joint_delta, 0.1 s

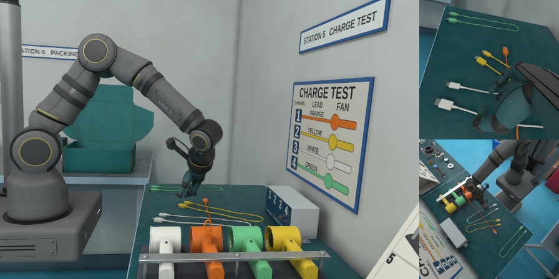R joints -14 25 -25 107 44 68 -83, 407 50 71, -45 2 -89, 49 84 -24, 14, tips 14 21 91, 14 58 92, 6 37 62. Torso joints 447. Base. Camera 345 -799 356, 15 98 -14, 99 -14 5

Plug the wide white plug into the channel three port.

R573573548480529635342501i500501500m500500500
